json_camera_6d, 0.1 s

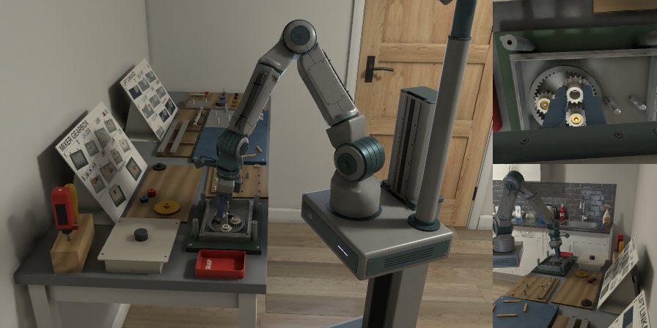R -78 141 1478, -18 89 43, 1 -43 90, 20. Base. Camera 842, 1 -90 -44
{"arm": {"position": [-0.078, 0.141, 1.478], "rotation": [-0.983, -0.166, -0.072, 0.007, -0.433, 0.901], "gripper": 0.020}, "base": [0.000, 0.000, 0.000]}

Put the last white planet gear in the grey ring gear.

{"arm": {"position": [-0.079, 0.142, 1.478], "rotation": [-0.983, -0.166, -0.073, 0.006, -0.433, 0.901], "gripper": 0.000}, "base": [0.000, 0.000, 0.000]}
